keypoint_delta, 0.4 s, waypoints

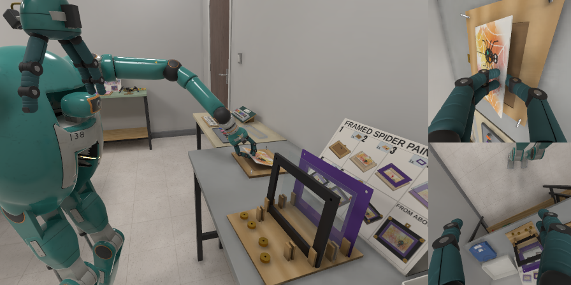R -252 69 409, 0 100 0, 18 0 98, 126, tips 0 -75 146, 12 74 147, -12 74 147. L 167 450 995, 57 81 13, -79 59 -20, 4, tips 0 14 147, 12 -7 146, -12 -7 146. Base. Camera 1264, 0 37 93, 100 1 0

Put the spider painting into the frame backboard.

R500500500i500500500m500500500 L509502501473514496494505501t500507499i500490500m500490500
